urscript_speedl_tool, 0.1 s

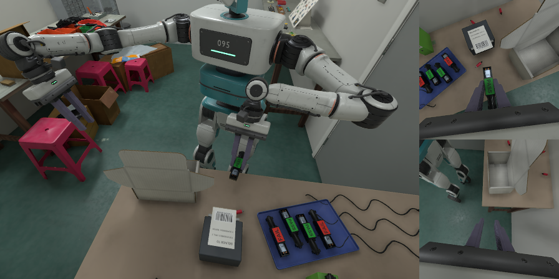R -420 454 498, 30 95 -8, -25 0 -97, 30. L 105 547 399, -13 93 -35, -93 1 38, 26. Base. Camera 690, 1 73 68, 100 -1 0

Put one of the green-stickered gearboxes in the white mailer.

speedl(in_tool([0.000, 0.000, 0.000, 0.00, 0.00, 0.00]), a=5) # right
rq_move(195) # right
speedl(in_tool([0.062, 0.231, 0.023, -0.09, 0.02, 0.24]), a=5) # left
rq_move(211) # left
set_base([0.000, 0.000, 0.00])
